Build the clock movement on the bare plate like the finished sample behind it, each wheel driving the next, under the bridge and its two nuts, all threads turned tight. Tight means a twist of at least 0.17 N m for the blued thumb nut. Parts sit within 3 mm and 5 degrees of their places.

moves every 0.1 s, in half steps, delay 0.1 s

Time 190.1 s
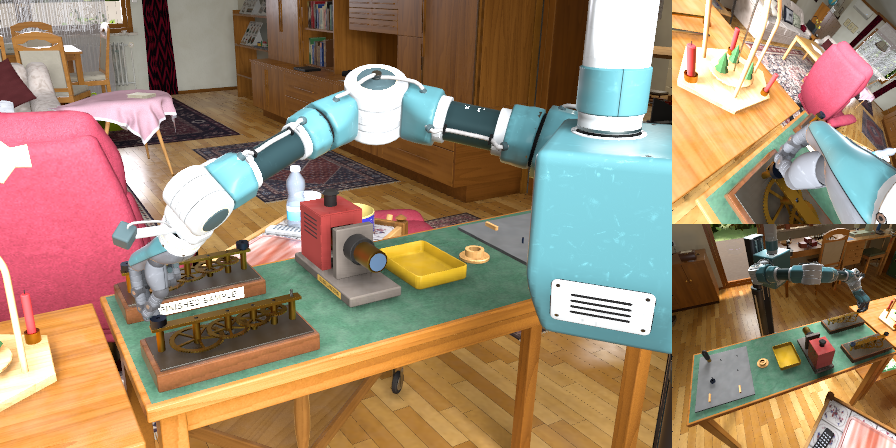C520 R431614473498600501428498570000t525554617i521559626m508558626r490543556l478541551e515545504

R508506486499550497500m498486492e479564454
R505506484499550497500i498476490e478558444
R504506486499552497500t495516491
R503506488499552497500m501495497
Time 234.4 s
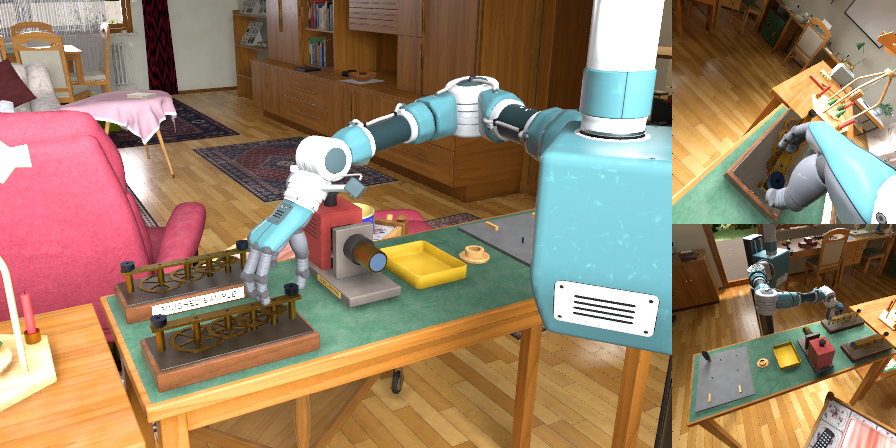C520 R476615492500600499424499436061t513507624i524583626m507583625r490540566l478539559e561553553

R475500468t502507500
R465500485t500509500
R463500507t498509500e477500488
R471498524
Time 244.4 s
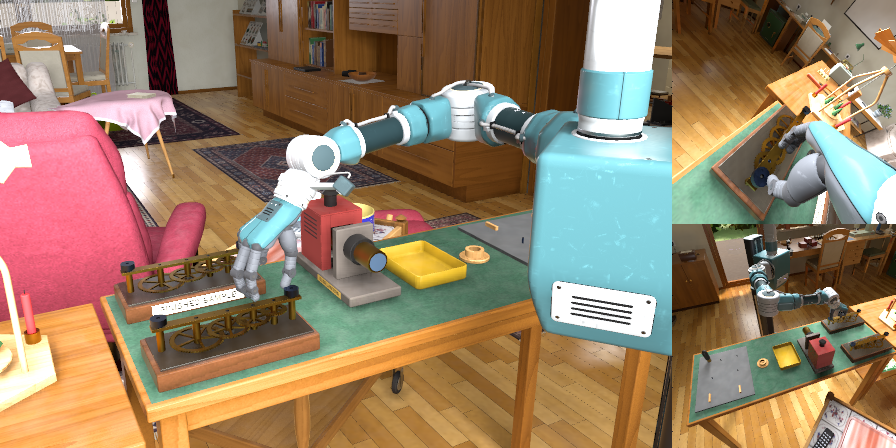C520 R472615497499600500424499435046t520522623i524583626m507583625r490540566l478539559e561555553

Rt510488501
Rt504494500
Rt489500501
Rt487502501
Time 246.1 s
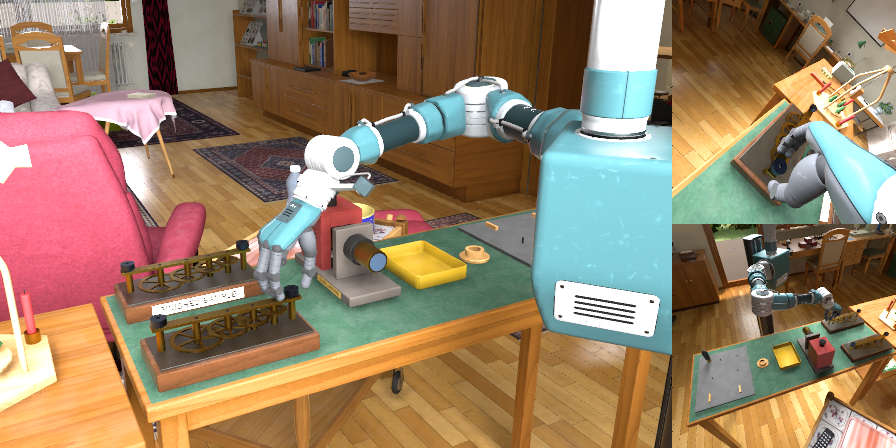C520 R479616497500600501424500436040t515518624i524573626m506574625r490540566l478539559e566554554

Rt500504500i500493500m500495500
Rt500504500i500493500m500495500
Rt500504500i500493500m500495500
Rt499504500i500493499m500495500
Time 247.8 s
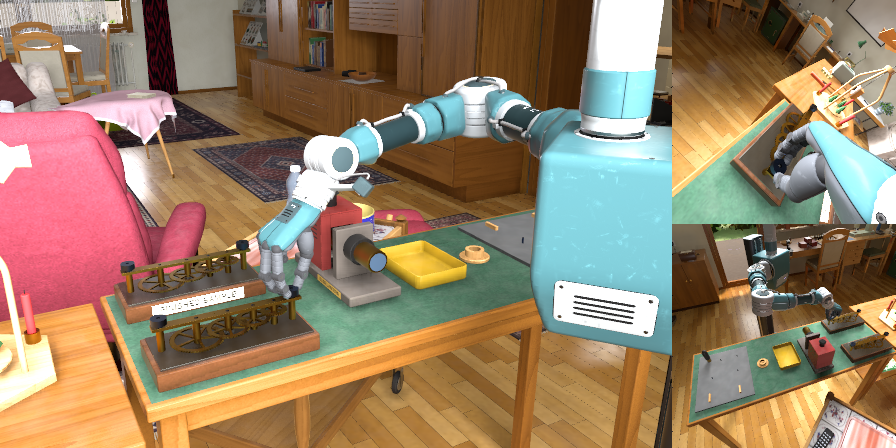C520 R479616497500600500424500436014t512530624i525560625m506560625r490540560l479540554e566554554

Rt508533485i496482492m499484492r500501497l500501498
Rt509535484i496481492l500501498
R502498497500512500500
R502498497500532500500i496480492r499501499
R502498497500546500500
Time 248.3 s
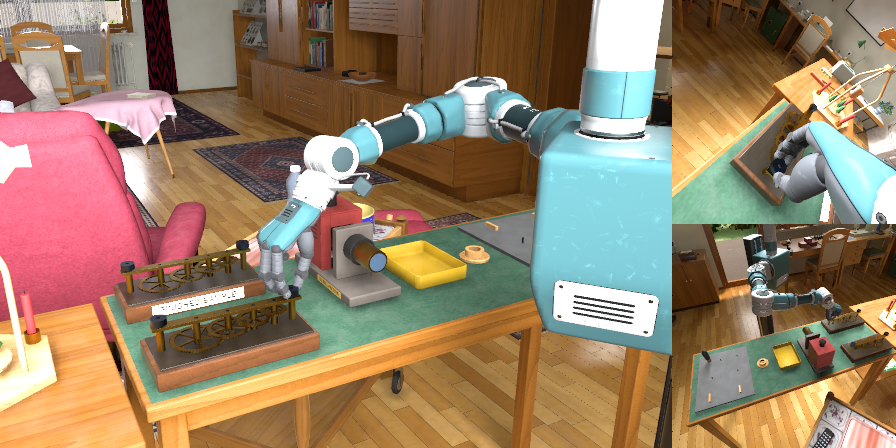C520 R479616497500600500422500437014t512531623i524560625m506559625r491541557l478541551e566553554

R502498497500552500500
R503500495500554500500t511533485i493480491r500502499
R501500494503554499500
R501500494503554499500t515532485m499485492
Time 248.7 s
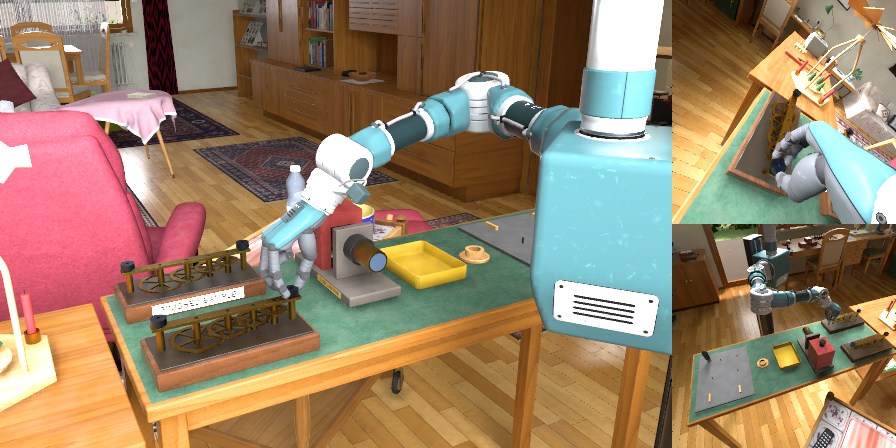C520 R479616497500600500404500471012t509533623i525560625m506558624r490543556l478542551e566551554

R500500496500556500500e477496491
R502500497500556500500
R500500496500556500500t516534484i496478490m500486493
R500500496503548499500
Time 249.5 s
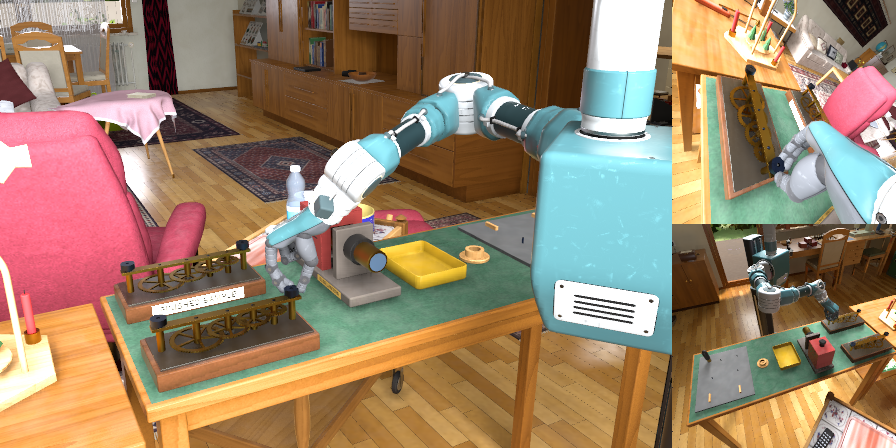C520 R479616498500600500405500531010t511532623i516561625m505553622r490543556l478542551e557551551

R498498487500518500500t514533484m500495497
R496498483499524502500t507530486i504482493m500495498
R493498484500538500500e463494480
R493498484500548500500
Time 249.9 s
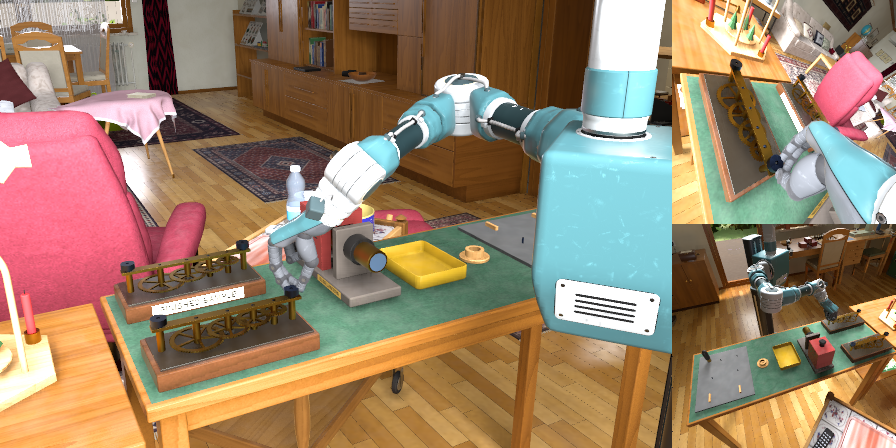C520 R480616499500600501411500546001t510539621i518560625m505548620r490543556l478542551e553551549

R494498482500552500500t509529486i501478492m500493497
R493496484499552502500
R493498481499552502500
R493498477499550502500t510529486m500489495
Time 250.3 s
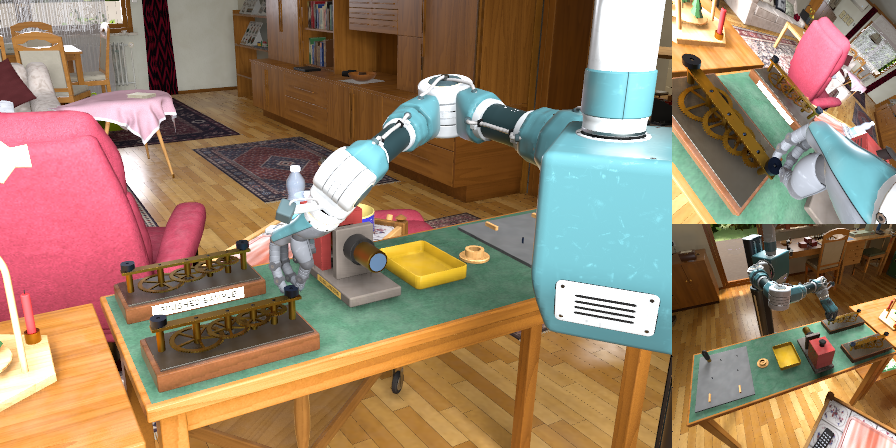C520 R480616499500600501434500575000t508541621i531555625m504550621r490543556l478542551e544552543

R495496481500552500500i490483493e457502466
R494498482499552502500t513527487i490483493m500486494e460494466
R495498485500552500500t514522489i490482493m497485492e460476461
R500500486498552499500m496482491e465468462
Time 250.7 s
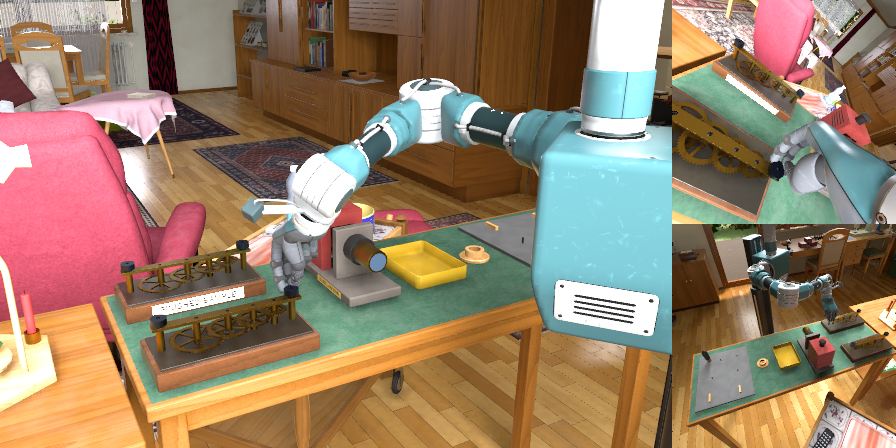C520 R479616498500600501466499594000t504552617i528552624m507554625r490543556l478542551e536551536

R502498485498552499500i493483493e465462457
R502498485500552500500t515518491i495482491m498480489e470458458
R501498484500552500500i496481491m497479489e471458456
R502498482498554499500i498480491e474460455
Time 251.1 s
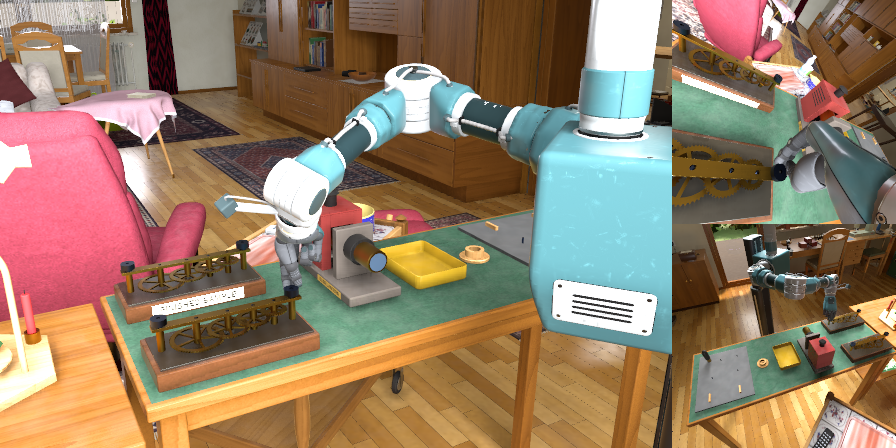C520 R479616498500600501497499600000t503554616i520552625m508555626r490543556l478542551e532544531

R503498483498554499500t515517491i497482491e477464457
R502498482500552500500m498477487e480478464
R502498482499552502500m498476487e483498475
R502498482497554501500t515516492e484512483
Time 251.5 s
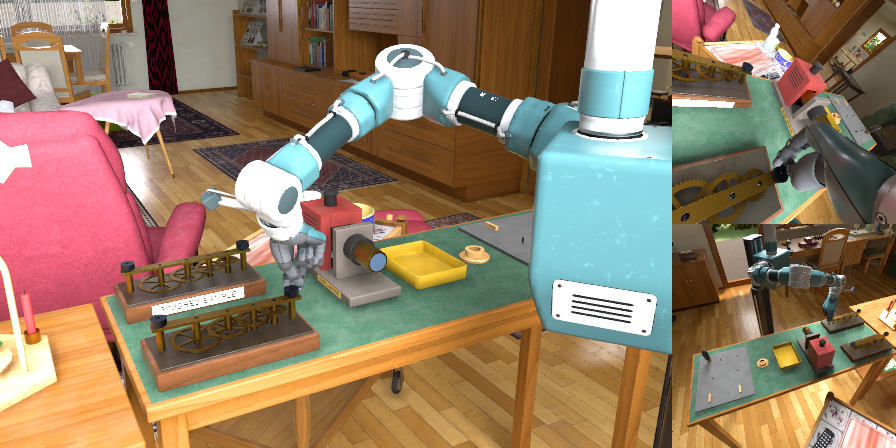C520 R479616499500600502538498592000t503556615i522547624m506557627r490543556l478542551e527538522

R502498482497554501500e486508482
R502496482498542499500t514511495i497487494m497477487e488494478
R500496481498522499500t513506498i498491496m498479489r500500501e492492483
Rt512501501i499494498m497481491r500499501l500500501e495496490
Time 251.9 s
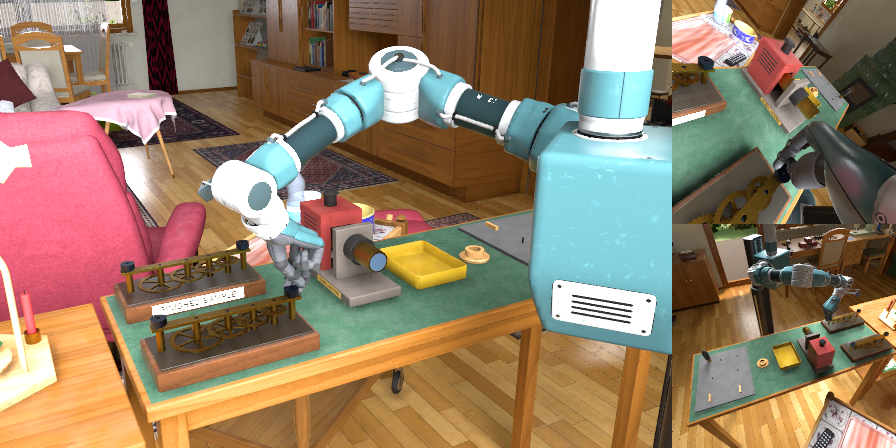C520 R479616499500600502566498575000t504558615i522545623m508558628r490543556l478542551e525537519

Rt512496504i499496499m497483493r500499502l501499502
Rt511494504i500497498m501483492r500499502
R499500497500500500500t511495504r500499502l501499502
R499500497t510497503i498495497m501481491
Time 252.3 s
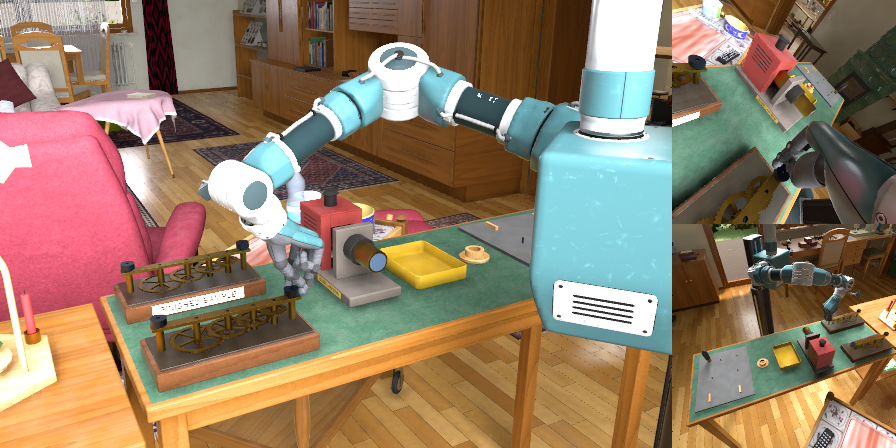C520 R479616498500600502567499574000t506559615i523547625m504560629r490542558l479541553e525537518

hold
Rt509500501i498496497m499481490
R501500498500500500500t508501501m497480490
Rt508502500i499495497m496480489
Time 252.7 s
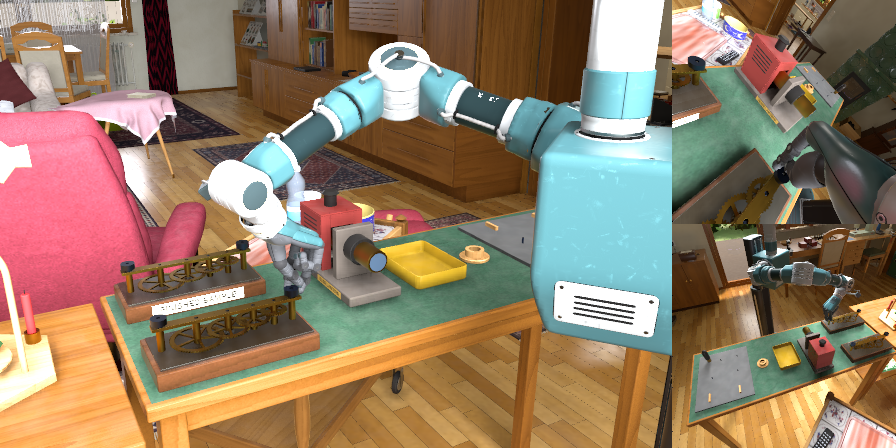C520 R479616499501600502567498574000t509558616i522545624m510560629r490541559l479540554e525537519

Rt507504499i499495497m494479489
Rt507503500i499497498m494481490
R501500498500500500500t506501502i500499498m494482491
hold
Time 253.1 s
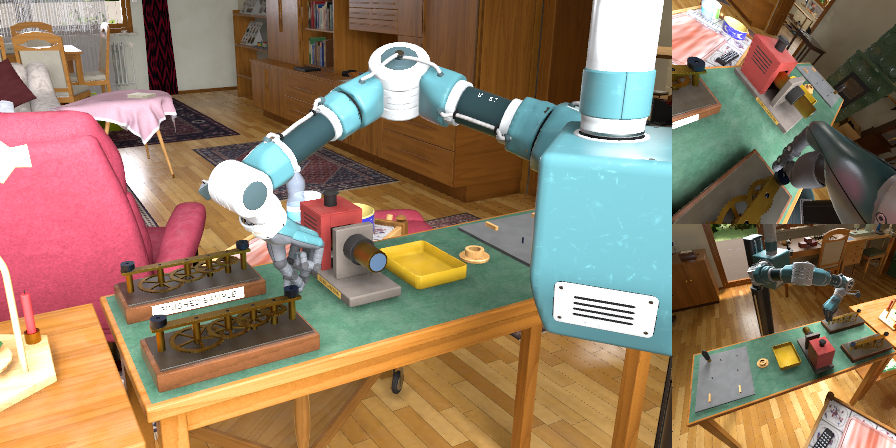C520 R479616499501600502567498574000t510557617i522543623m510559629r490541559l479540554e525537519

Rt506502501i500498497
Rt507507496i499497497m497479489
R502498497t508509494i499496498m497477488r500501499l500501499
R501498491500496500500t507506496i499498499m498481490r500501500l500501500
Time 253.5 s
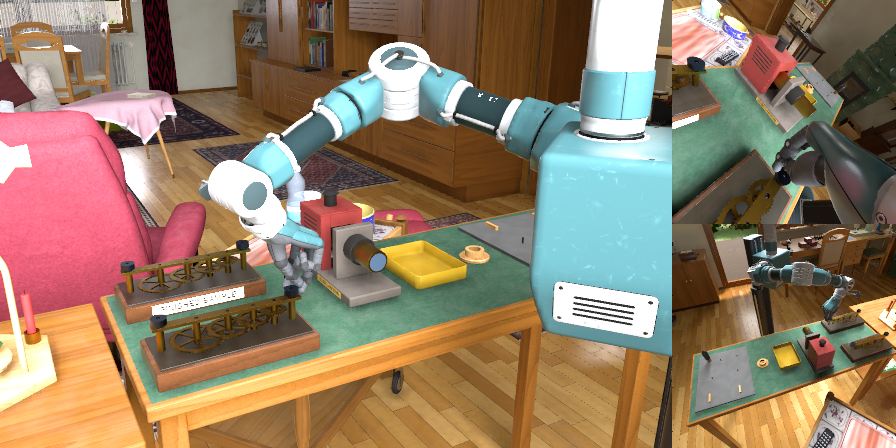C520 R480616500501600502567498574000t509558617i522541620m507560630r490542559l479540554e525537519

R499496483497490501500t506489503i502510503m499494495r500500502l500500502
R499496478497484501500t503468507i502527505m499514500r499500504l500500503
R500498481497482501500t501459508i502530504m500518499r500498506l500498505
R498500487499480502500t502457508i501523501m500516499
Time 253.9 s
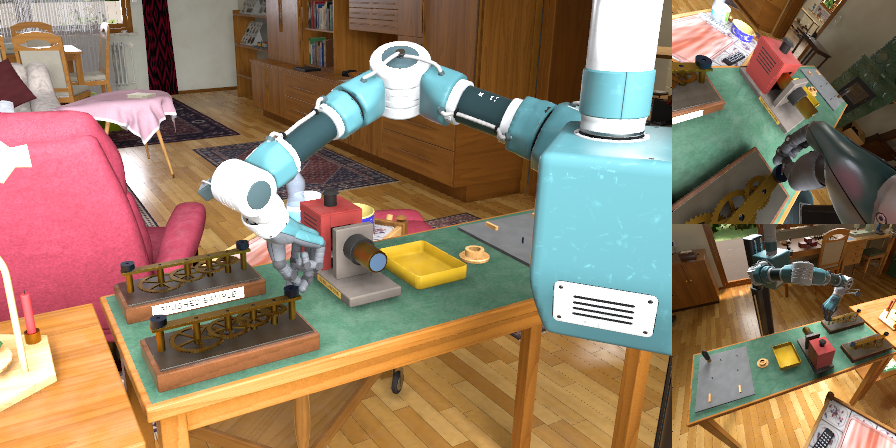C520 R480615498501600501562499578000t514554616i525558624m506566629r490542561l478541556e525537519

R496506488497482501500t501453507i499513500r500499503l501499503
R494508487497484501500t501449507r500500502
Rt501449505i499502500m500500499r500500501
Rt499481501
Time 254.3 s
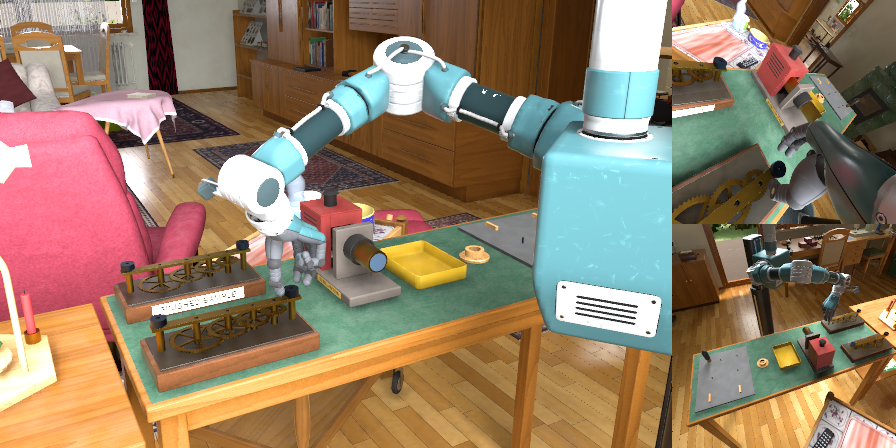C520 R479616496500600500552500586060t517502624i524576625m506577627r490540566l479539559e525536519

Rt499510501
Rt498519501m500500499
Rt499516501m500499499
Rt500509500
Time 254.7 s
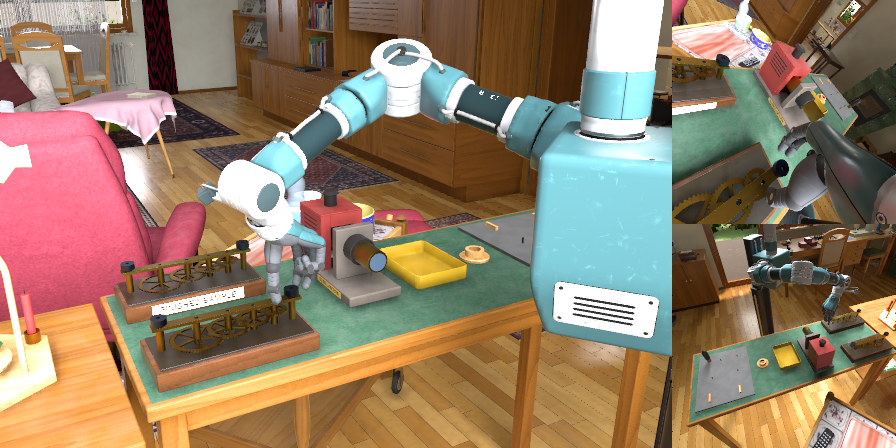C520 R479616497500600500552500585048t515513625i524576625m506577626r490540566l479539559e526536520

Rt500504500
R502498497
R503498495
hold
hold
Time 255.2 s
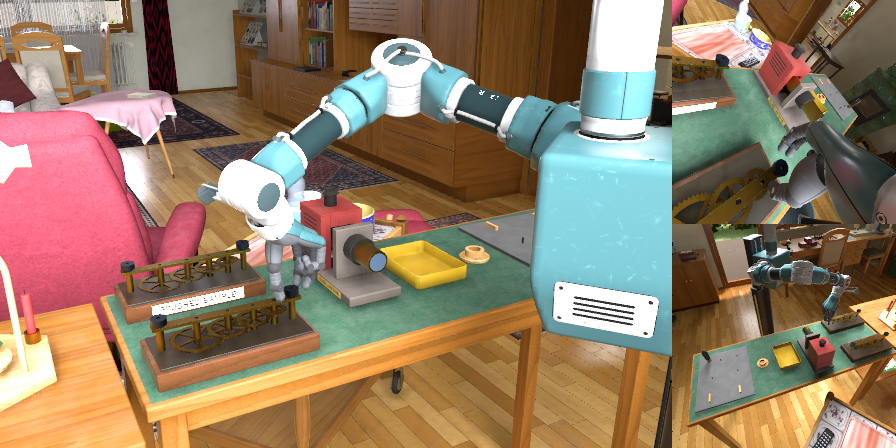C520 R479615497500600500552500585044t515518625i524576625m506576626r490540566l479539559e526536520

hold
R501500498500488500500t500498500i500502501m500502500
R501500498500476500500
R501498498500470500500
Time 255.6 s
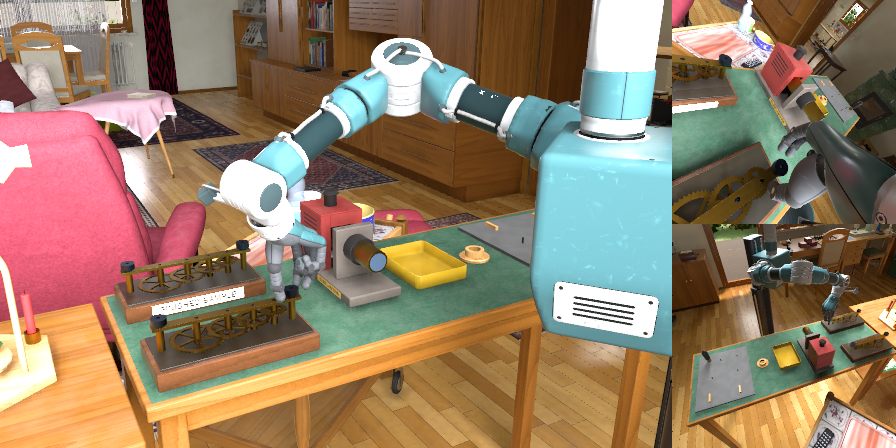C520 R479616496500600500548500588045t515517625i524577625m506577626r490540566l479539559e526535520

R502498497500470500500
R502498497502470501500
R501500498502470501500e508486503
R499500497500470500500
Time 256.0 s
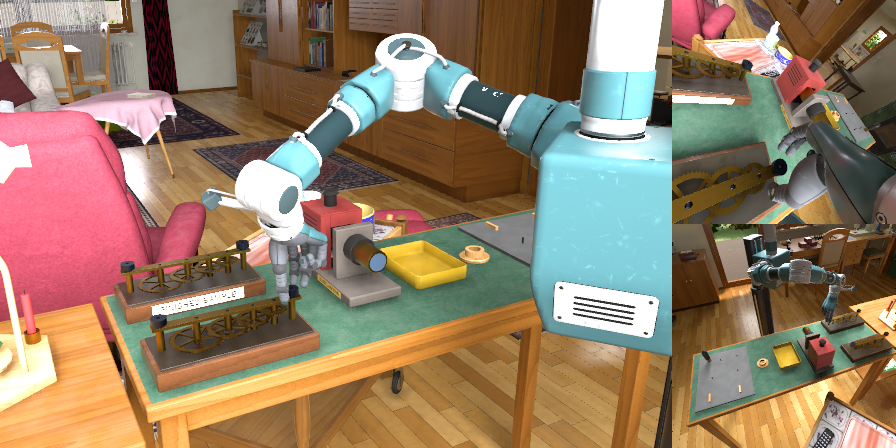C520 R480615496500600501525499597047t515516625i524578626m506578626r490540566l479539559e528533521

R499498497500470500500
R502498497500470500500
R502498497500470500500
R501500498500470500500
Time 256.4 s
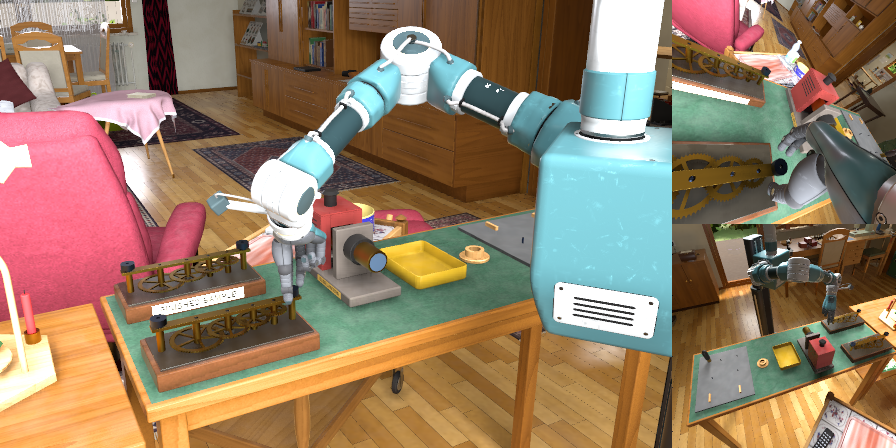C520 R480615496500600500507500600047t515516625i524578626m506578626r490540566l479539559e530531522

R501500498500470500500
R502500497500470500500
R502498497500470500500
R501498498500470500500e514490511
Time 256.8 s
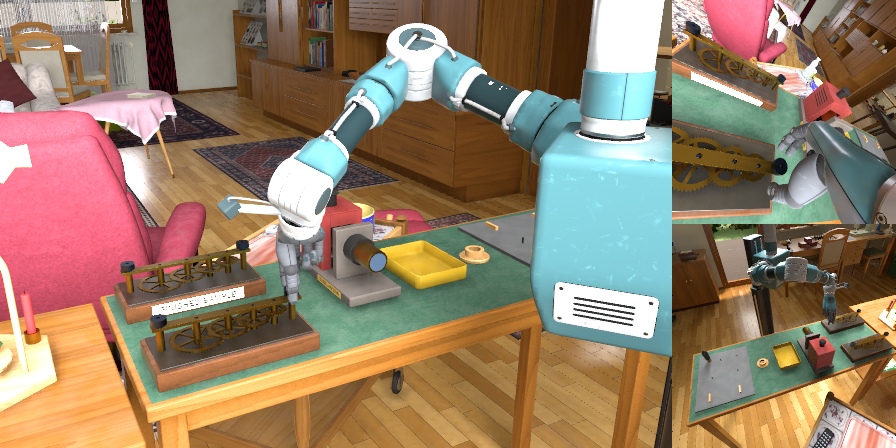C520 R480615496500600500483500599047t515516625i524578626m506578626r490540566l479539559e533530526

R501500498500470500500
R502500497500470500500
R502500497500470500500
R502498497499470502500
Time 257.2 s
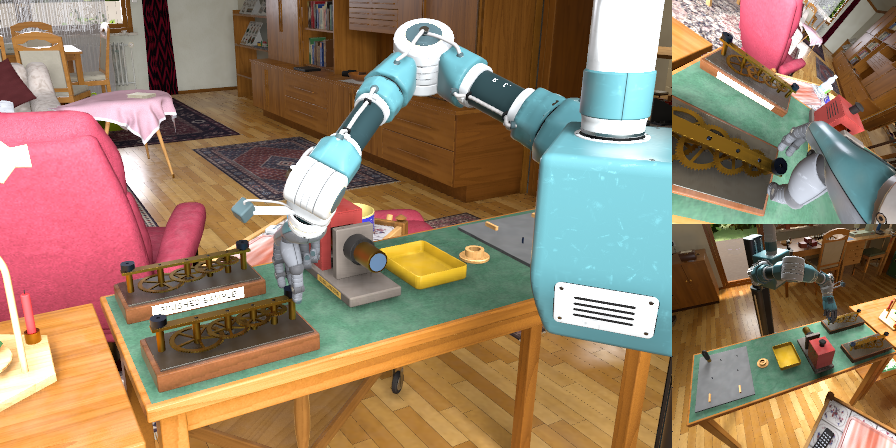C520 R480616496501600501463500593047t515516625i524578626m506578626r490540566l479539559e536528528

R501498498499470502500
R501498498500470500500
R501500498500470500500e518494513
R500500496500470500500
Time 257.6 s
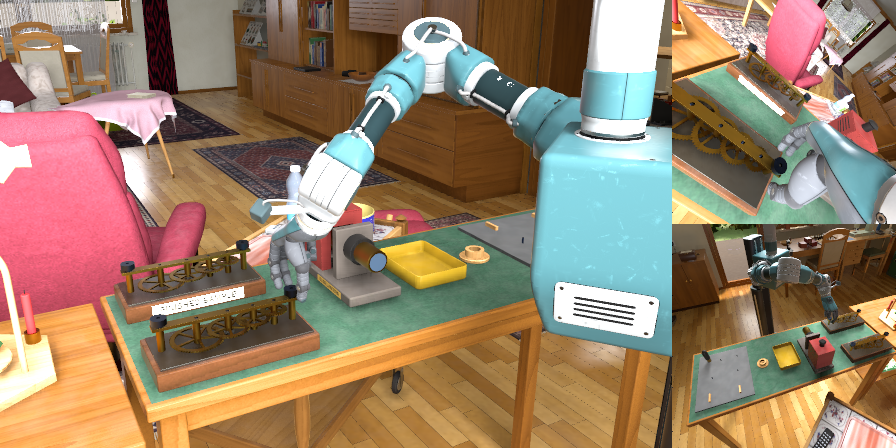C520 R480615496501600500444500583047t515516625i524578626m506578626r490540566l479539559e540528532

R500498496500470500500
R501498498500470500500
R501500498499470502500
R501500498499470502500
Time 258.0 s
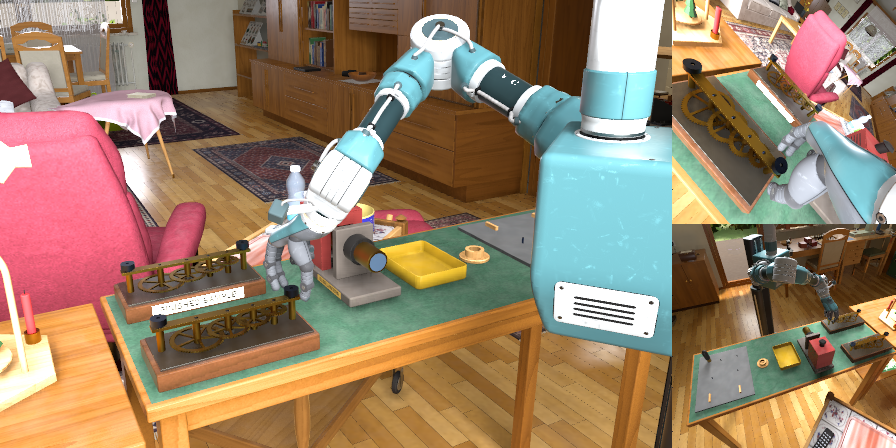C520 R480615496501600500429500571047t515516625i524578626m506578626r490540566l479539559e543527534

R502500497500470500500
R502498497500470500500e523498516
R500498496500470500500
R500498496499470502500
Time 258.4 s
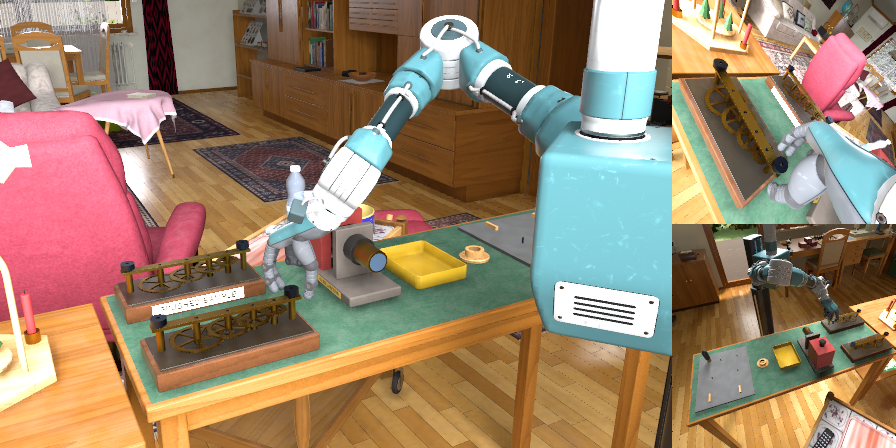C520 R480615496500600500416500554047t515516625i524578626m506578626r490540566l479539559e547528538

R502500497500470500500e526518526
R503500499500470500500e529528530
R501498498500470500500
R499498497499470502500
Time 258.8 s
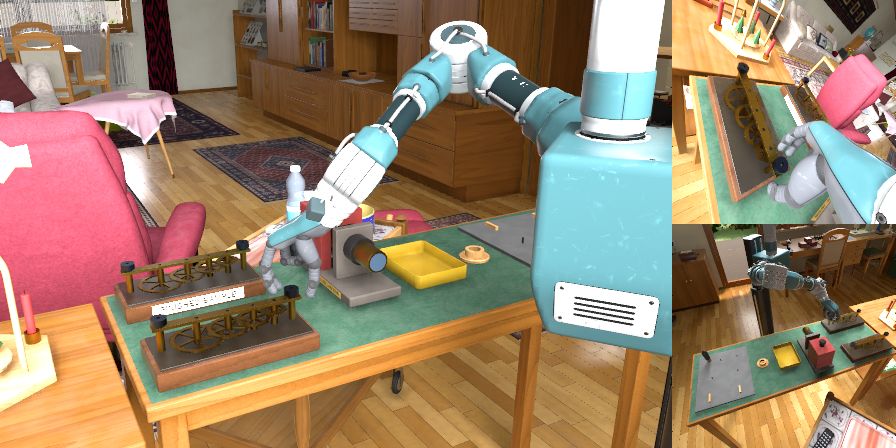C520 R480615496501600500406500533047t515516625i524578626m506578626r490540566l479539559e554531544

R500498496499472502500
R501500498500482500500
R501500498500492500500
hold
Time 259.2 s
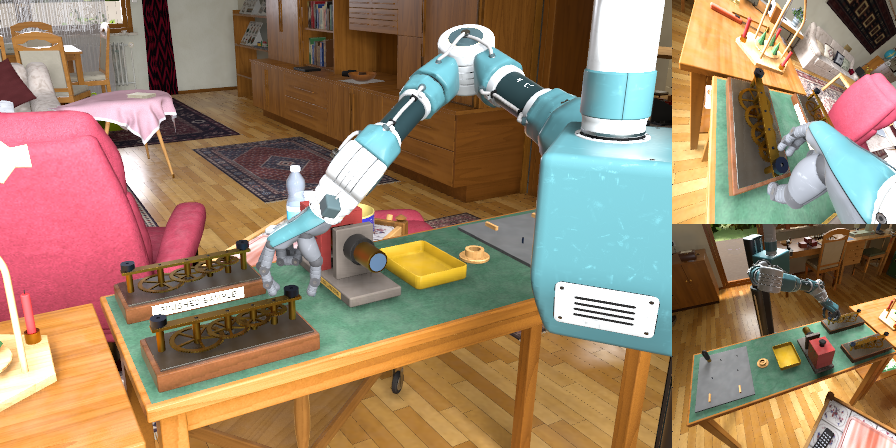C520 R480615496500600501402500520047t515516625i524578626m506578626r490540566l479539559e556532545

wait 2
R498498499t500506500i499494500m500494500
R496498500
Ri500494500m500494500
R499500497t500505500i500493500m500494500
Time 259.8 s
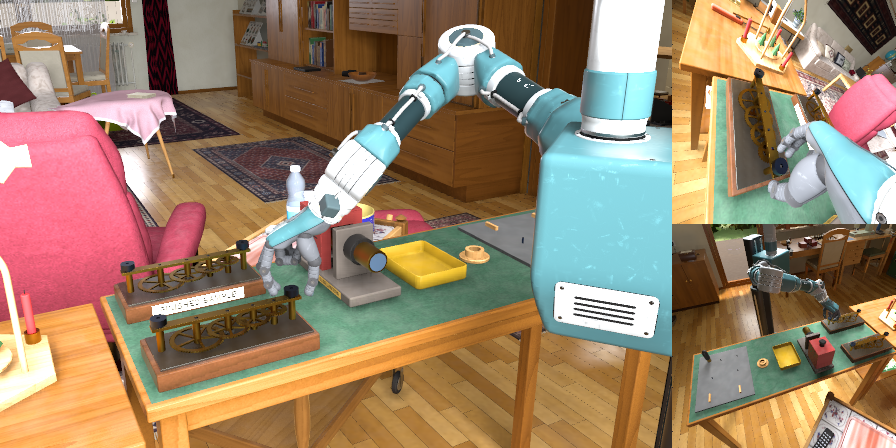C520 R479615496500600500402500520037t515520625i523573626m506573626r490540566l479539559e556532545

Rt500504500i500494500m500494500
Rt500505500i500493500m500494500
Rt500505500i500493500m500494500
Rt500505500i500493500m500494500
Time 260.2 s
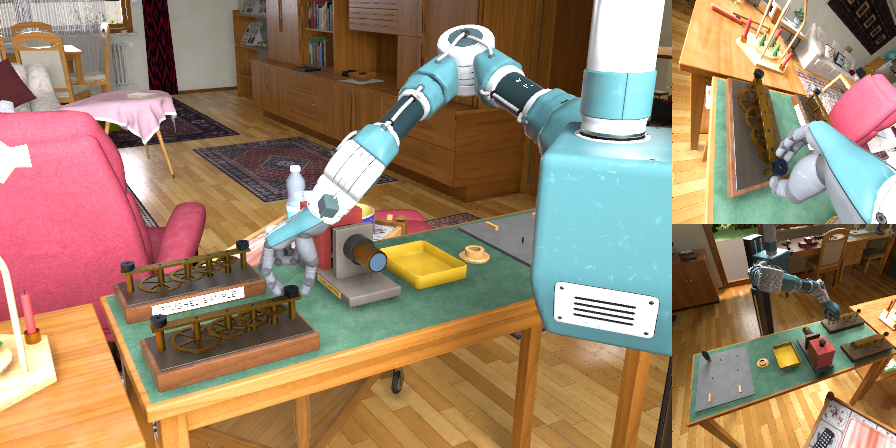C520 R479615496500600500402500520027t515525625i524566626m506567626r490540566l479539559e556532545

Rt500505500i500493500m500494500
Rt500501499i500498499m500494499
Rt501509498i499494498m500496498
Rt502524491i498487495m500489494r500500497l500500498
Rt503530488i497485494m499487493
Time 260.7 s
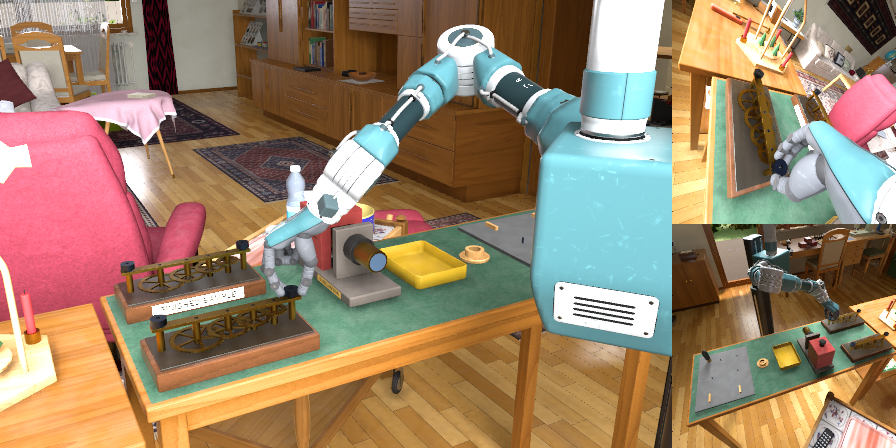C520 R479615496500600500402500520018t515528625i524560626m506561626r490540566l479539559e556532545

Rt503529489r500500497l501500497
Ri497485494m499486494r500500497
Rt503528489i497484494r500500497l501501498
Rt503529489r500500497l500500498
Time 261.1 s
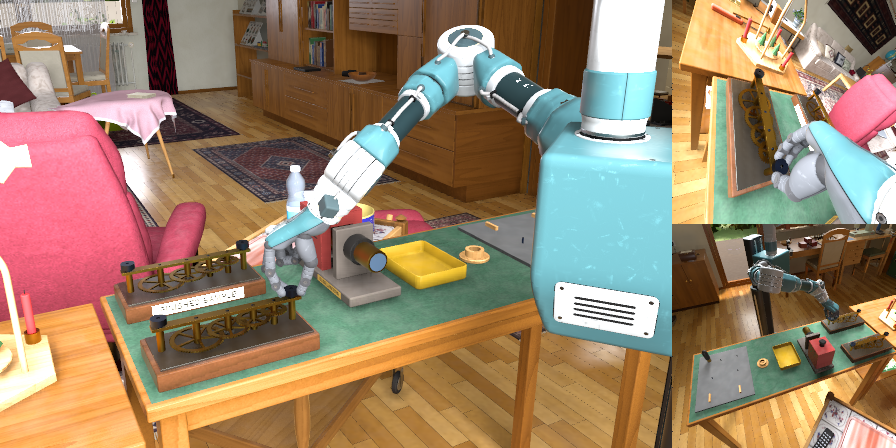C520 R479616496500600500402500520015t515530624i524559625m505560625r490540562l479539556e556532545

hold
Rt503530488m500486493r500500497l500500498
hold
hold
R501498498500510500500r500501498l500501498
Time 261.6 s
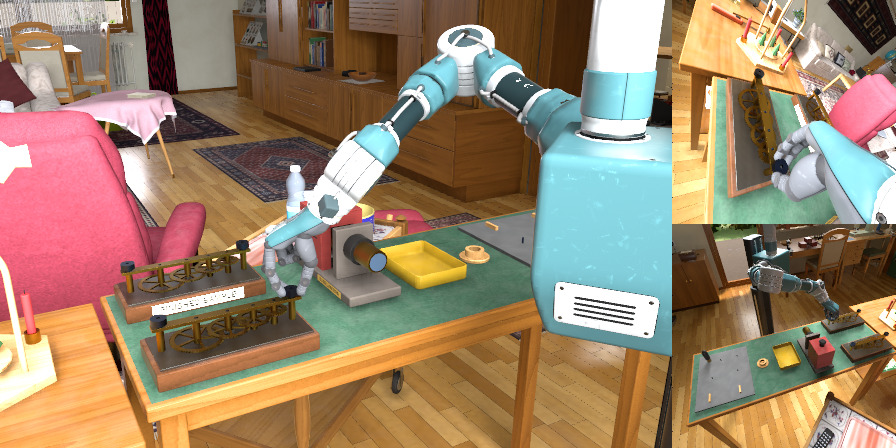C520 R479616496500600500402500520014t515530624i524559626m505560625r490540558l479540553e556532545

R501498498500518500500
R501498498500522500500
R501498498500520500500t505530487i497484493r499501499l500501499
R501498498502520501500t506532486i496483493m500485492
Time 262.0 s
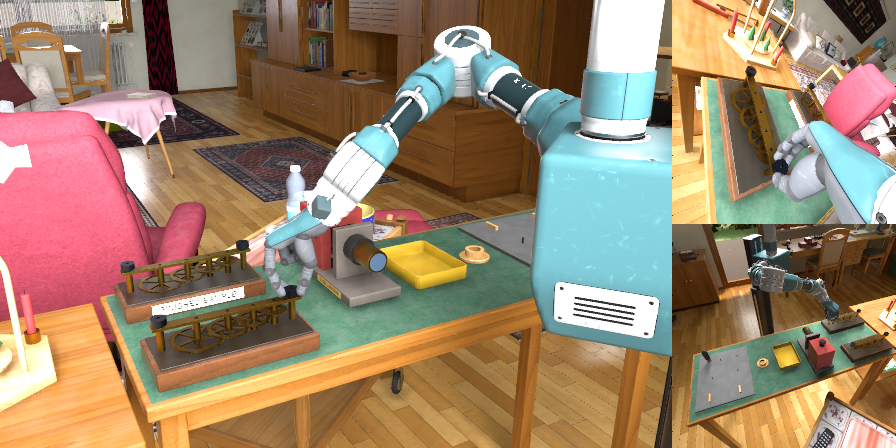C520 R479616496500600500405500531014t513530624i524559626m505560625r491541557l478541552e555532545

R501498498502522501500t507536484i496481492m500483491r499502499
R500498500500522500500t508538481i495480491m500481490e482494487
R500498500501522498500t509538481
R501498498501522498500t509536483i494483492m497482491
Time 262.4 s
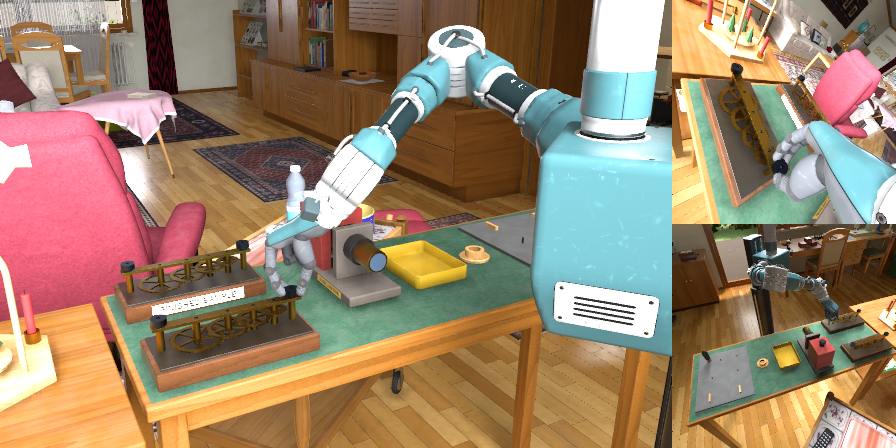C520 R479616497500600500411500546015t512530624i525558625m511561625r490543556l478542551e551531542

R502498497500522500500t509529488i496485494m494486493
R502498497500522500500
R501500498500522500500t511531487i497483493m497485492
R499500497500520500500t512534485i495481492m499485493
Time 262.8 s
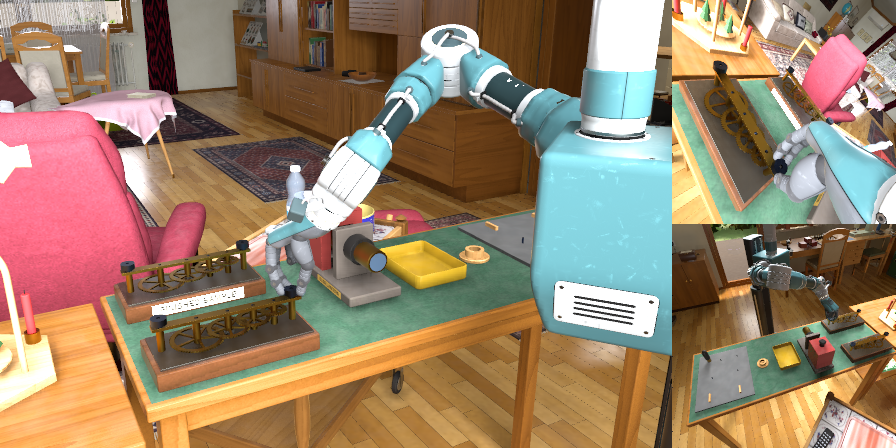C520 R479615497500600500418500558014t511530624i526559626m506560625r490543556l478542551e548531541

R499498497500520500500t513537483i494479491m499483492
R499498497501516498500t514539481i494479490m499482491
R499498497501512498500t515539481i494479490
R500498496500508500500i494478489m501486492
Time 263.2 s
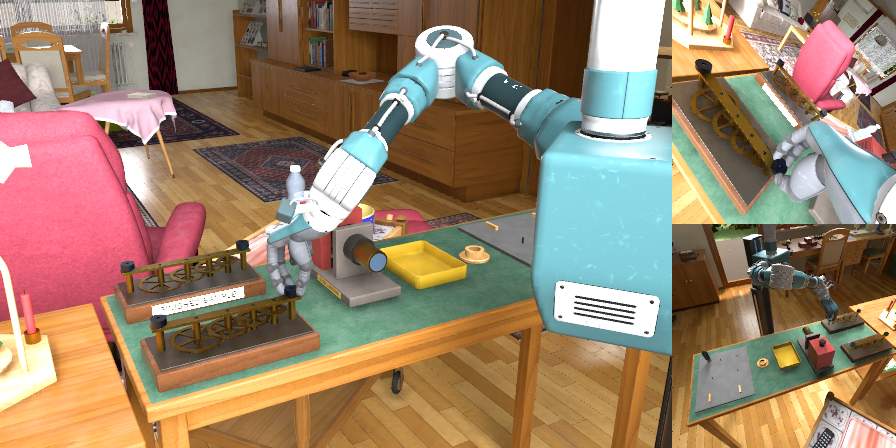C520 R479616497500600500426500568012t510531624i525559626m505557624r490543556l478542551e545532538

R499498494500508500500
R499498494502508501500
R498498496502508501500t516538480i496476489m502488494
R498498496500506500500
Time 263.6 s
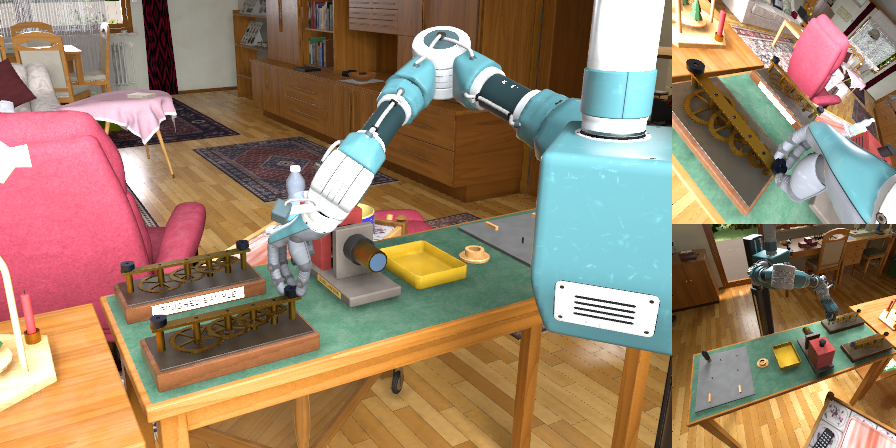C520 R479616497500600500430499571011t510532623i524560626m503556623r490543556l478542551e544532538

R498498496500506500500
R499498494500508500500e494494491
R499498494500508500500t518539480
R499498494500508500500
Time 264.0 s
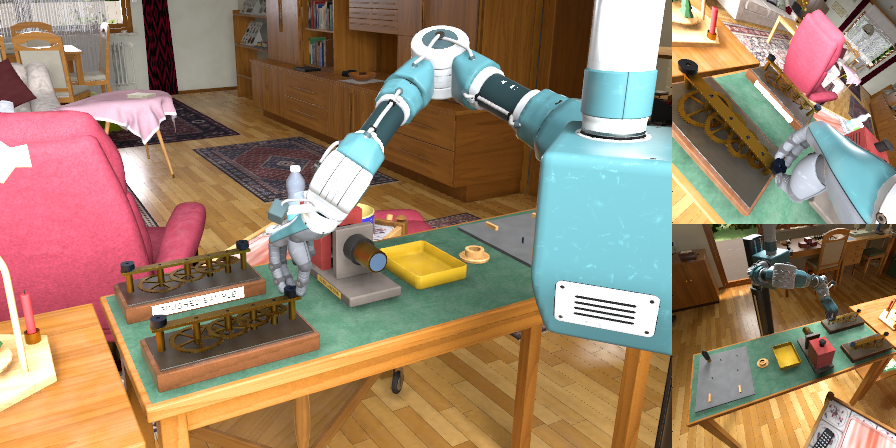C520 R479616497500600500433500574012t510532623i523560626m505557624r490543556l478542551e543532537

R499500497500498500500
hold
R500498496500496500500
Rt518539480i497474488
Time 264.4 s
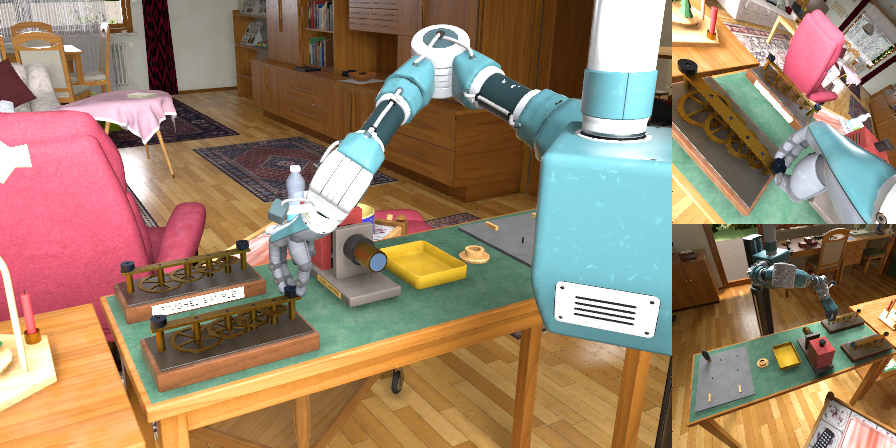C520 R480616497500600500432499574012t511531623i523561626m506556624r490543556l478542551e543531537

hold
R501500498
hold
Rt519539479m500488494
hold
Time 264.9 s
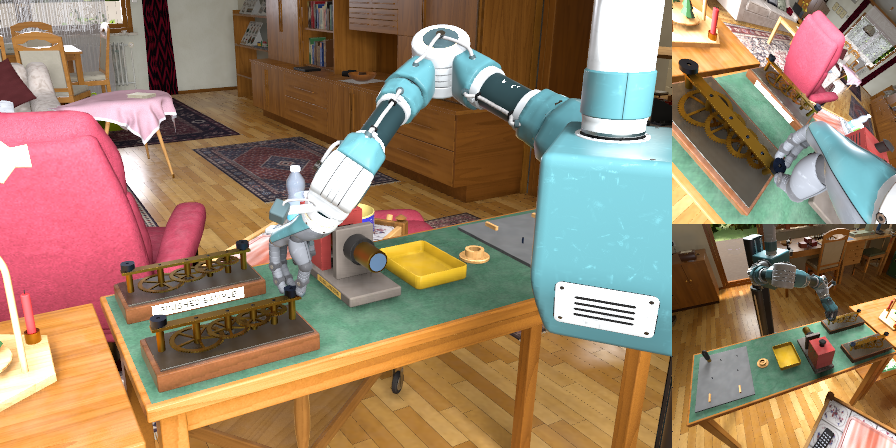C520 R480616497500600500432499573012t511531624i523561626m506556624r490543556l478542551e544531537

R501500498500500500500
hold
hold
Ri498473487m498493496
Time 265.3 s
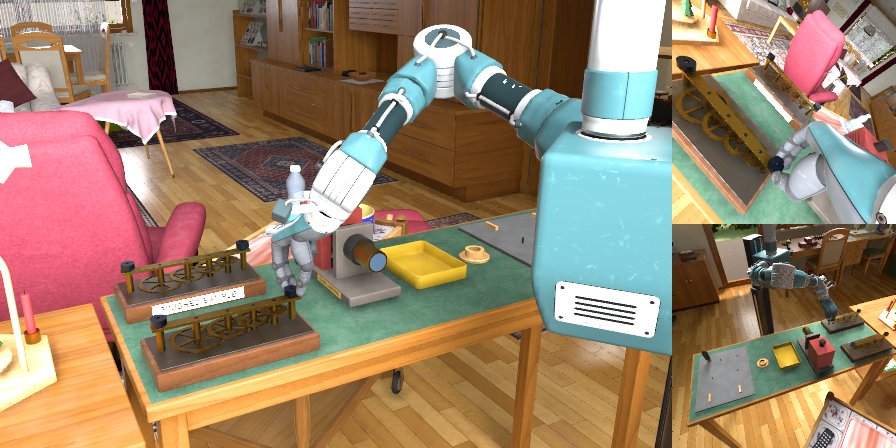C520 R481616498500600500432500573008t517532623i521562626m506548620r490543556l478542551e544531538

Rt513538480i498471487m499502502
Rt512538480i498471486m500506504
R491498492499498502500t508524490i498481493m500503502
R492498490499492502500t502504499i499497499m500497498
